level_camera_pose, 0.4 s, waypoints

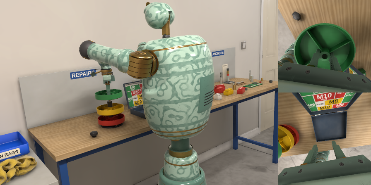R 22 290 1728, 0 100 0, 77 0 64, 48. L -213 330 1575, 0 100 0, -10 0 99, 31. Base. Camera 532, -2 21 98, 100 8 0
R505573682500600500577500564048 L447583644500600500490500599031 B500500500

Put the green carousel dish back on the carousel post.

L447584644500600500489500599000
